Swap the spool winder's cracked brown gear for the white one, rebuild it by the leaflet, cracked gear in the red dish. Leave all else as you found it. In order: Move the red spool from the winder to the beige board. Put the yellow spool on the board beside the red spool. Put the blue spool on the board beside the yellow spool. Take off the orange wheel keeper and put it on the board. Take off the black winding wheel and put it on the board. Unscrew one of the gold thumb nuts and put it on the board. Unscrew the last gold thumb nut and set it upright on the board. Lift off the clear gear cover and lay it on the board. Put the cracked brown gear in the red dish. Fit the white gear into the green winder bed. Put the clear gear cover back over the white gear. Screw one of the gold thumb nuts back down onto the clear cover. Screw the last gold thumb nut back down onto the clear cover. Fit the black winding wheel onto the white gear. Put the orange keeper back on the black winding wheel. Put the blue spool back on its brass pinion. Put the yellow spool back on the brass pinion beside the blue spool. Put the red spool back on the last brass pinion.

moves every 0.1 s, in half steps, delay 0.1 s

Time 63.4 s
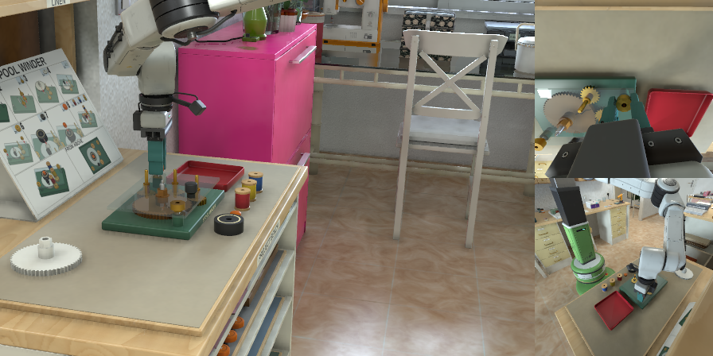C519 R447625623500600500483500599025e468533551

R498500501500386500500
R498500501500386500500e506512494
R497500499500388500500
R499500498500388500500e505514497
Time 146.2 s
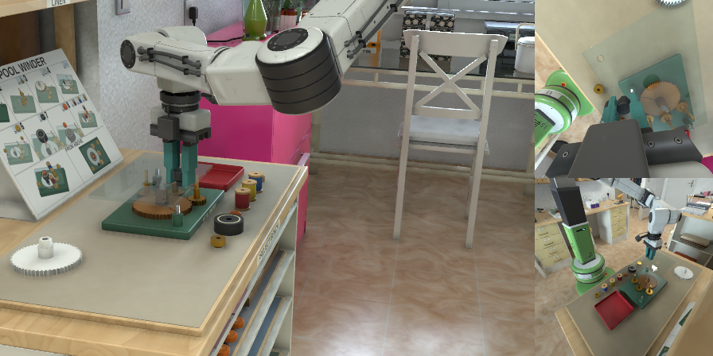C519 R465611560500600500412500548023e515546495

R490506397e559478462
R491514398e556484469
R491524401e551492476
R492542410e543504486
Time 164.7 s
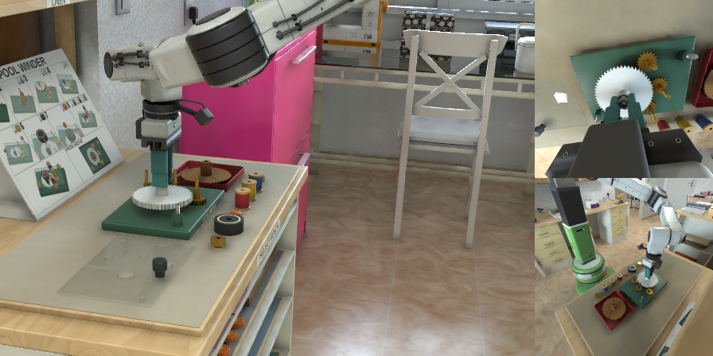C519 R454623591500600500518500598018e487544518

R500522500
hold
R500500500
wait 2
R500500500500500500512
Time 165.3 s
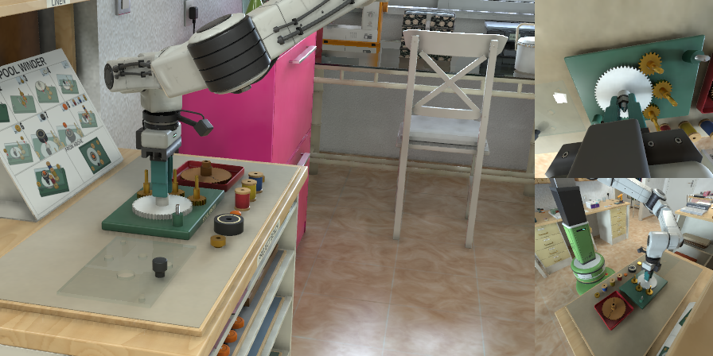C519 R454626591500600500518500598018e488546518

hold
hold
hold
hold
hold
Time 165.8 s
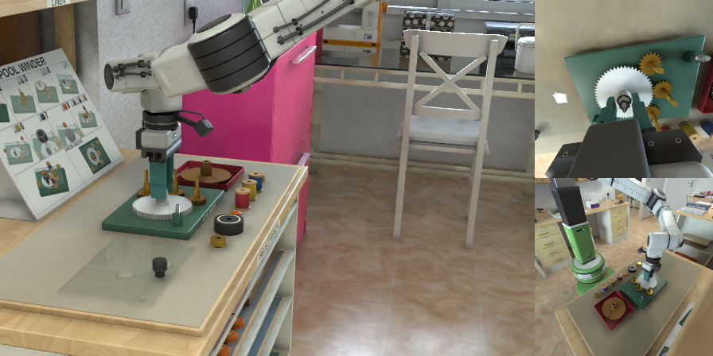C519 R453626591500600500518500598030e488546518

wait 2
R501486502
R501472502
R500460500
R502458492499496498505
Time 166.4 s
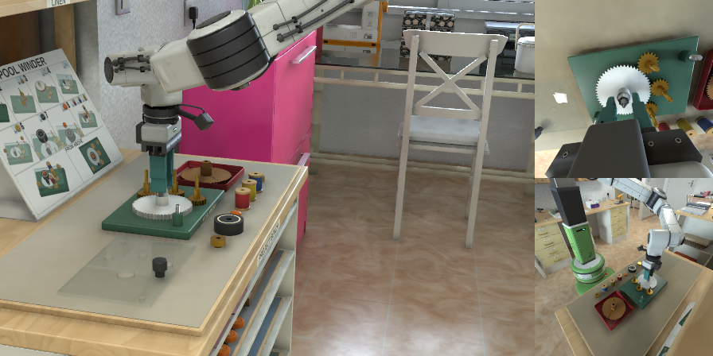C519 R454621591500600500518500598030e487544517

R507464462499480498500e516480466
R508476428500460500500e541486442
R511488410500450500500e559494433
R512496404500448500500e568502437
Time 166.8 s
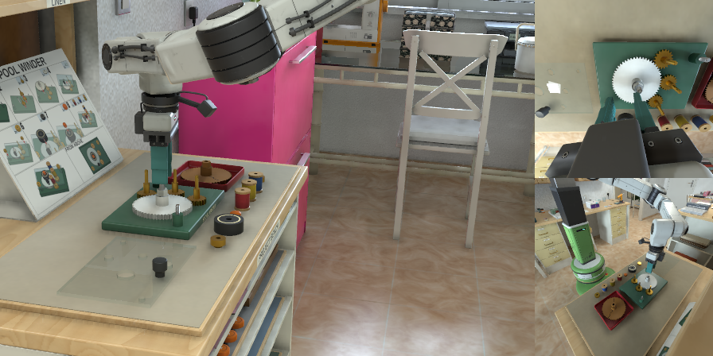C519 R455616575500600500488500599035e495541507

R512500401500448500500e572502439
R512500401500448500500e572502446
R513500403500446500500e571498452
R513500403500446500500e573500458
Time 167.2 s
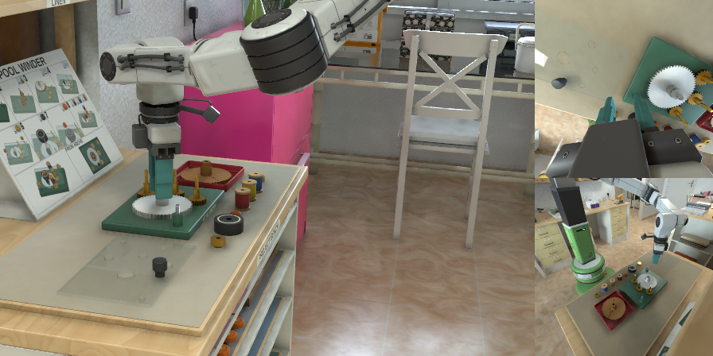C519 R458616554500600500451499587035e511541495

R512500401499448498500e571502463
R512500401499448498500e569504470
R512502404500446500500e566502474
R512508409500448500500e561504480
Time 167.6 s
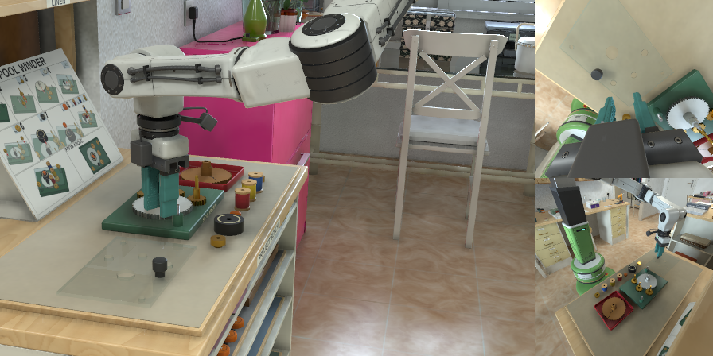C519 R460616536500600500424500565035e526542488

R508532428500462500500e545516492
R506556453500476500500e528528503
R505550478498488501500
R502530492498496501500
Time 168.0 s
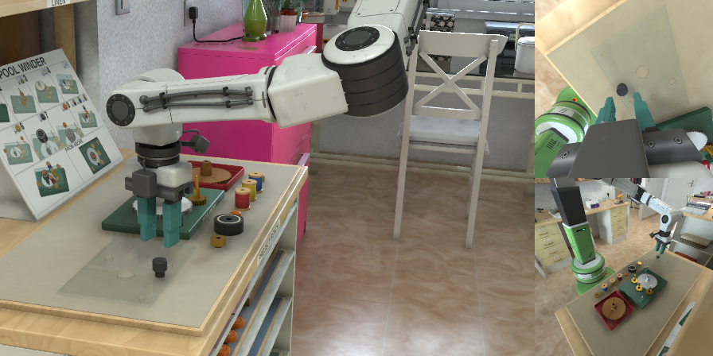C519 R462626524500600500412500547035e533546487

R500514500
R498506501
R500502500
R500500500
